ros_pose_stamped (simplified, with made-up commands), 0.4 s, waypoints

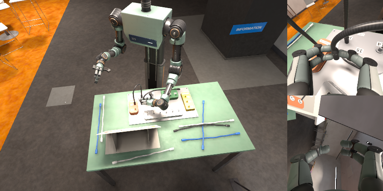R 533 -162 420, 90 44 -1, -17 36 92, 23, tips 0 -20 129, 12 19 131, -12 20 131. L 343 91 100, -24 -83 -49, -86 43 -30, 10, tips 0 15 129, 12 -13 130, -12 -11 130. Base. Camera 1054 489 1188, -54 -30 -78, -44 90 -4
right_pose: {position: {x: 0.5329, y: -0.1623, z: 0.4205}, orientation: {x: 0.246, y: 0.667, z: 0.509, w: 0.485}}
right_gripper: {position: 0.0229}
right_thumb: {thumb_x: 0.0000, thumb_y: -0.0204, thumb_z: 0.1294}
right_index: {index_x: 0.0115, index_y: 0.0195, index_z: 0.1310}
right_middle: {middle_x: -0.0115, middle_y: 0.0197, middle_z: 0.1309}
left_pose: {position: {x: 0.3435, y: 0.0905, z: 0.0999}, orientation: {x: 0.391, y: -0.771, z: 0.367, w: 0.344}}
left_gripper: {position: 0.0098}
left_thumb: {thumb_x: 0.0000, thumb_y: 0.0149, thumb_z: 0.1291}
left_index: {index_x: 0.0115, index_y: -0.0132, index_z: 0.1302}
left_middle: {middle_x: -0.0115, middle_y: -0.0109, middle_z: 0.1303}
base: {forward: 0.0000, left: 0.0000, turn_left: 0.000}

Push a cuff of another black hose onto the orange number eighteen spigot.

right_pose: {position: {x: 0.5329, y: -0.1621, z: 0.4205}, orientation: {x: 0.245, y: 0.668, z: 0.509, w: 0.485}}
right_thumb: {thumb_x: 0.0000, thumb_y: -0.0203, thumb_z: 0.1294}
right_index: {index_x: 0.0115, index_y: 0.0194, index_z: 0.1310}
right_middle: {middle_x: -0.0115, middle_y: 0.0198, middle_z: 0.1308}
left_pose: {position: {x: 0.4205, y: 0.0559, z: 0.1135}, orientation: {x: 0.456, y: -0.698, z: 0.402, w: 0.379}}
left_gripper: {position: 0.0000}
left_thumb: {thumb_x: 0.0000, thumb_y: -0.0001, thumb_z: 0.1200}
left_index: {index_x: 0.0115, index_y: -0.0005, index_z: 0.1233}
left_middle: {middle_x: -0.0115, middle_y: 0.0021, middle_z: 0.1233}
base: {forward: 0.0000, left: 0.0001, turn_left: 0.000}
